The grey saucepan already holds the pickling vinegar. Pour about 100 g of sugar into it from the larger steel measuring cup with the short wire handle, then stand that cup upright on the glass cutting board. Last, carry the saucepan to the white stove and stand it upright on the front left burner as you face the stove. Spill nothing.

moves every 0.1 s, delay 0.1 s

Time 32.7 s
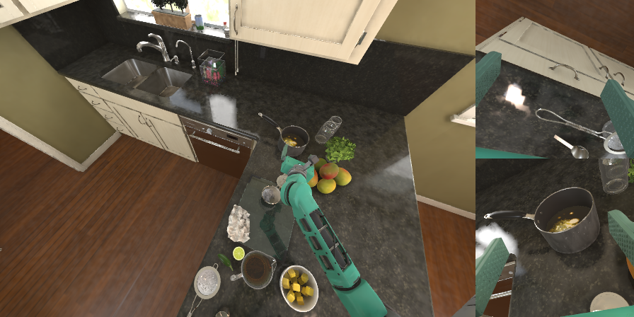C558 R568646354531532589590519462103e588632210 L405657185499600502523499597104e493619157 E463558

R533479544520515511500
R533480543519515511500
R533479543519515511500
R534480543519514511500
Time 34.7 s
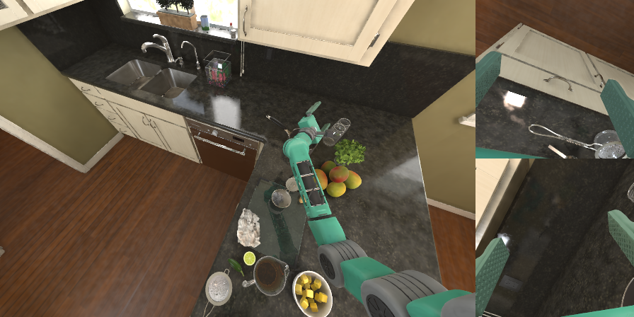C558 R597629391564500577555569454103e574634250 L405657185499600502523499597104e493619157 E463558

B555532501
B555532501
B552530500
B545526500
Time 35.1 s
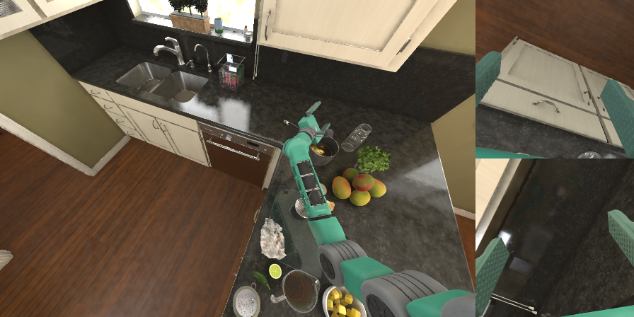C558 R597629391564500577555570454103e574634250 L405657185499600502523499597104e493619157 E463558

B537521500
B528516500
B517510500
hold
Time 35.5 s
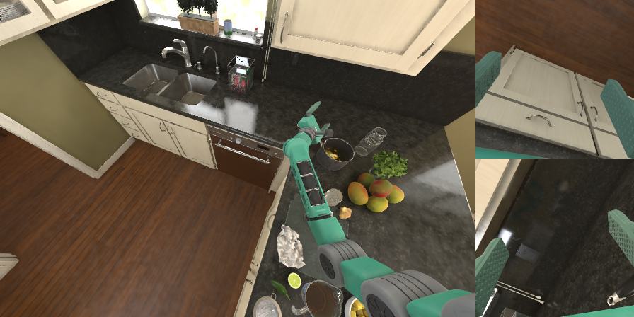C558 R597629391564500577555570454103e575634250 L405657186499600502523499597104e493619157 E463558

hold
hold
hold
hold
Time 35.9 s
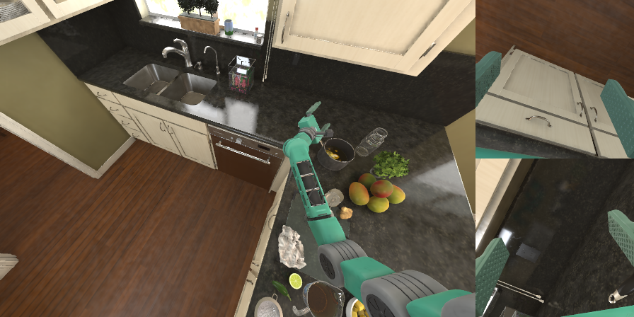C558 R597629391564500577555569454103e574634250 L405657185499600501523499597104e493619157 E463558

hold
R500501500 L500501500
R500505500e500505500 L500505500e500505500
R500512500e500512500 L500512500e500512500
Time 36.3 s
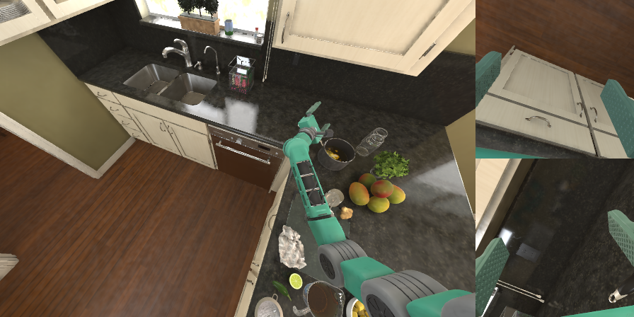C558 R597629391564500577555569454103e574634250 L405657185499600501523499597104e493619157 E463558

R500520500e500519500 L500520500e500519500
R500526500e500522500 L500526500e501523500
R500528500e500523500 L500528500e501525500
R500524500e500523500 L500524500e500523500
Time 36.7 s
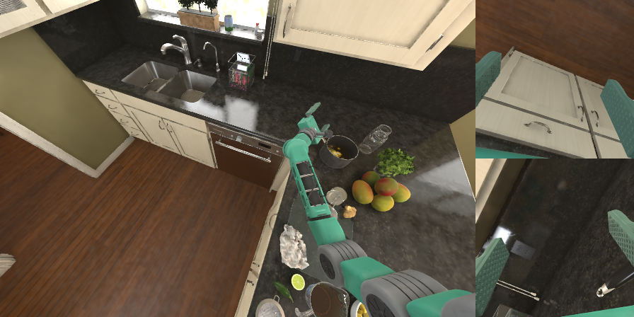C558 R597630391564500577555569454103e574634250 L405659185499600501523499597104e493620157 E463558

R500523500e500523500 L500522500e500523500
R500522500e500523500 L500522500e500523500
R500523500e500522500 L500523500e500523500
R500522500e500522500 L500522500e500522500
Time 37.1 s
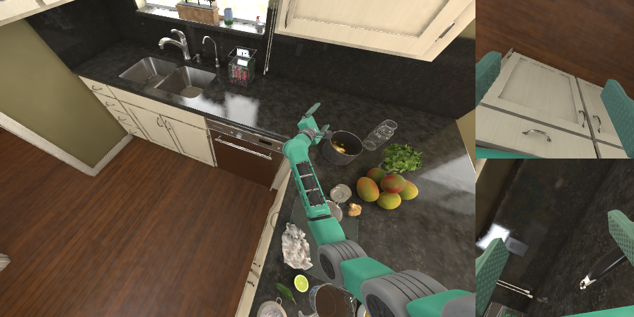C558 R597630391564500577555569454103e574633250 L405659185499600501523499597104e493619157 E463558

R500522500e500522500 L500522500e500522500
R500521500e500522500 L500521500e500522500
R500519500e500522500 L500519500e500521500
R500514500e500521500 L500515500e499519500
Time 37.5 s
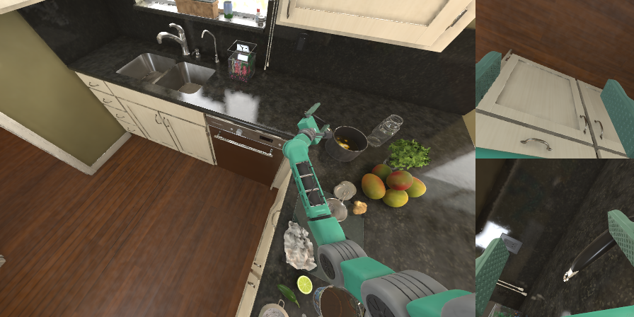C558 R597630391564500577555569454103e574634250 L405658185499600501523499597104e493620157 E463558

R500507500e500513500
hold
hold
hold
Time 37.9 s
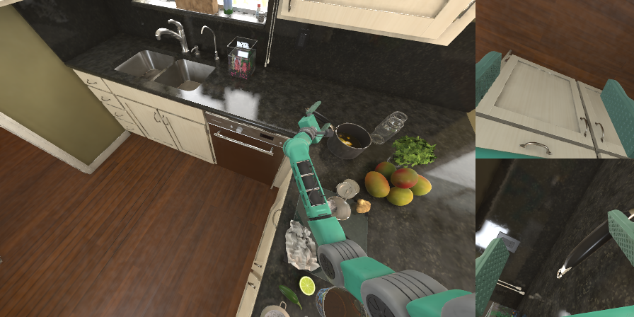C558 R597628391564500577555569454103e574634250 L405657185499600501523499597104e493619157 E463558

hold
hold
R500504500500500500494
R501508500
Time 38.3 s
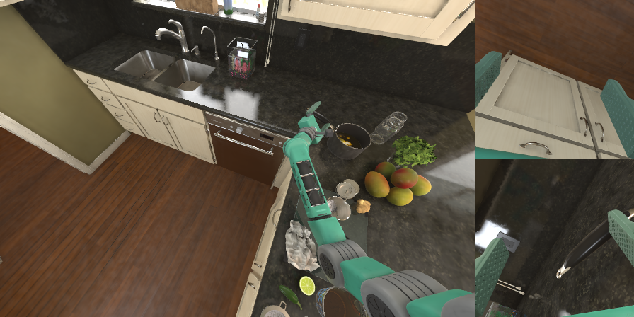C558 R597629391564500577555569454103e574634250 L405657185499600501523499597104e493619157 E463558

R501515501
R501518501
R501517501
R501511500
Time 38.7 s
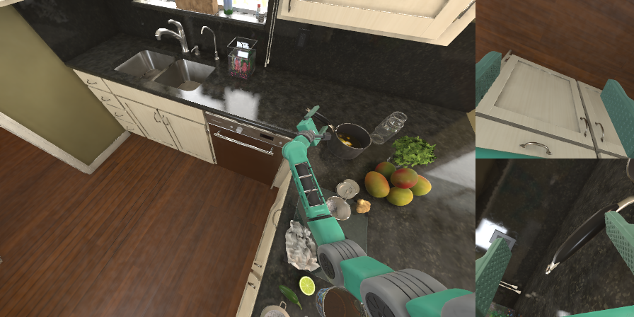C558 R597635392564500577555569454097e574634250 L405657185499600501523499597104e493619157 E463558

R501506500
hold
hold
hold
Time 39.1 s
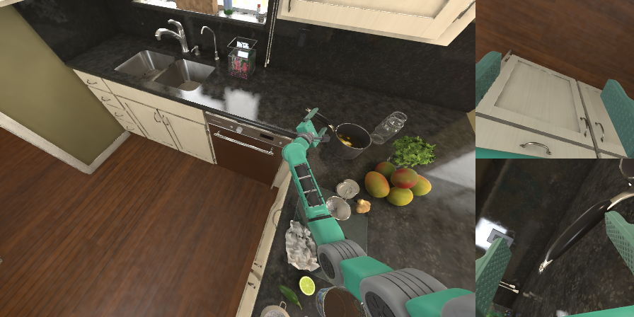C558 R598637392564500577555569454097e574634250 L405657185499600501523499597104e493619157 E463558

R503504504500503500500
R506510507499506501500
R510516512499509501500
R514520514499511501500
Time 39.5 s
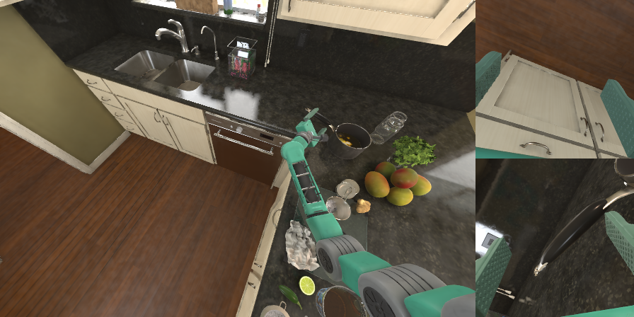C558 R600640394569501572551570450097e573633256 L405657185499600501523499597104e493619157 E463558

R517518516499509501500
R518512517499506501500
R520508517
R520505516
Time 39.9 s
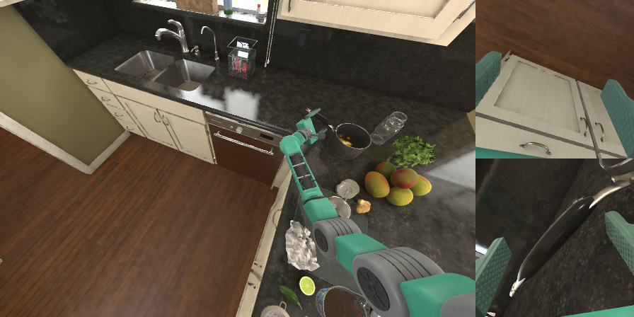C558 R607646401576502565546569444097e573628267 L405657185499600502523499597104e493619157 E463558

R518502515
R515501513
R510501509
R506501505
